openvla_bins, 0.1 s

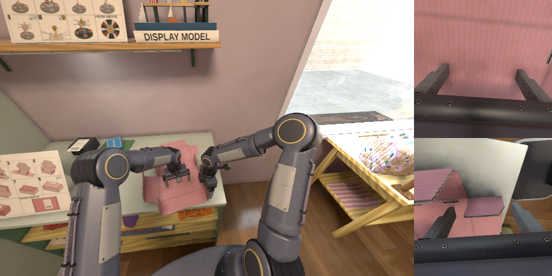R -4 252 702, -10 78 61, 33 61 -72, 92. L -162 249 779, 0 76 64, -95 21 -25, 110. Base. Head -18 40. Camera 708, 0 -76 -65

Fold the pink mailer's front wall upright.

128 130 130 128 128 128 212 128 131 130 128 128 128 255 128 128 128 128 128
